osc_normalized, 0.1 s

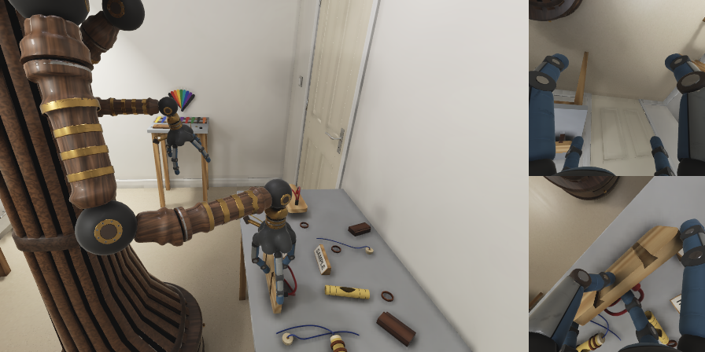R 551 -246 84, 3 1 -100, 100 0 3, 16, tips 0 -17 179, 129 0 171, 0 18 179, -121 0 174. L 239 425 190, 23 26 -94, -87 48 -8, 195, tips 0 110 179, 110 0 179, 0 -110 179, -110 0 179. Base. Camera 380 -902 757, 16 88 -45, 99 -15 6

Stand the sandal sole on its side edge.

[0.000, 0.000, 0.000, 0.000, 0.000, 0.000, 0.82, 0.000, -0.014, 0.003, 0.007, 0.000, -0.001, 0.001, 0.007, 0.003, 0.000, 0.000, 0.000, 0.002, 0.001, -0.001, 0.000, 0.000, 0.000, -1.00, 0.000, 0.000, 0.000, 0.000, 0.000, 0.000, 0.000, 0.000, 0.000, 0.000, 0.000, 0.000, 0.000, 0.000, 0.000]
